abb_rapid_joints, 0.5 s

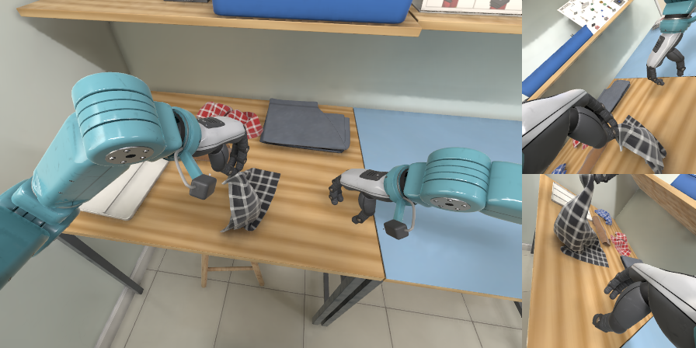R joints 88 52 -94 123 54 -52 41, 463 -130 892, 0 0 -100, 76 65 0, 41, tips 15 19 124, 21 75 125, 4 75 125. L joints 58 32 -41 139 40 -103 46, 437 105 1011, 14 -6 -99, -91 39 -15, 0, tips 15 -42 122, 21 -56 125, 4 -55 124. Torso joints 272. Base. Head 9 49. Camera 159 12 1324, 65 10 -75, 15 -99 0
T_ROB_R: MoveAbsJ [87.9,52.3,-94.4,122.8,53.7,-52.2,40.6], vmax, fine, tool0;
T_ROB_R: g_MoveTo 41.4;
T_ROB_R: Set_thumb [15.3,18.8,124.2];
T_ROB_R: Set_index [21.0,75.4,125.1];
T_ROB_R: Set_middle [4.0,75.1,125.2];
T_ROB_L: MoveAbsJ [57.8,32.2,-40.8,139.5,40.1,-103.3,46.0], vmax, fine, tool0;
T_ROB_L: g_MoveTo 0.0;
T_ROB_L: Set_thumb [15.5,-42.2,122.3];
T_ROB_L: Set_index [20.6,-56.3,124.5];
T_ROB_L: Set_middle [3.9,-55.2,123.6];
Set_torso [271.6];
Set_base [0.0,0.0,0.0];
Set_head [8.7,48.8];

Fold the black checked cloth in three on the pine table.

T_ROB_R: MoveAbsJ [90.2,51.4,-94.9,111.2,68.2,-45.9,21.1], vmax, fine, tool0;
T_ROB_R: g_MoveTo 41.7;
T_ROB_R: Set_thumb [15.4,18.6,124.2];
T_ROB_R: Set_index [20.9,75.7,125.1];
T_ROB_L: MoveAbsJ [55.7,27.9,-48.0,135.1,32.7,-100.0,45.5], vmax, fine, tool0;
T_ROB_L: Set_thumb [17.0,-55.8,116.5];
T_ROB_L: Set_index [20.1,-45.9,120.4];
T_ROB_L: Set_middle [4.1,-52.3,122.3];
Set_base [0.2,0.1,0.0];
